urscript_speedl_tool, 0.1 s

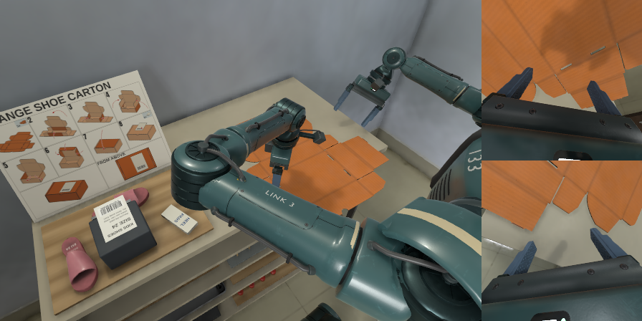R 345 636 784, -48 86 -19, -86 -41 31, 99. L 83 622 545, -3 99 13, -26 12 -96, 100. Base. Camera 696, -3 73 68, 100 4 0

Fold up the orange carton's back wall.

speedl(in_tool([-0.026, 0.025, 0.015, -0.37, 0.44, 0.80]), a=5) # right
rq_move(25) # right
speedl(in_tool([0.141, -0.051, 0.003, -0.06, 0.28, -0.93]), a=5) # left
rq_move(22) # left
set_base([0.000, 0.000, 0.00])
